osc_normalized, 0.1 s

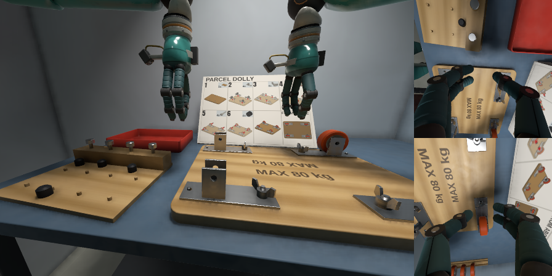R 586 -174 134, 7 -9 -99, 100 0 7, 36, tips 0 -27 145, 12 26 147, -12 26 147. L 509 115 134, 0 1 -100, 100 1 0, 34, tips 0 26 146, 12 -25 147, -12 -25 147. Base. Camera 191 13 157, 96 12 -25, 13 -99 0

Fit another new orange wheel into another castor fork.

[0.000, 0.000, 0.000, 0.000, 0.000, 0.000, 0.43, 0.000, 0.000, 0.000, 0.000, 0.000, 0.000, 0.000, 0.000, 0.000, 0.000, 0.000, 0.000, 0.000, 0.000, 0.000, 0.46, 0.000, 0.000, 0.000, 0.000, 0.000, 0.000, 0.000, 0.000, 0.000, 0.003, 0.080, 0.001]
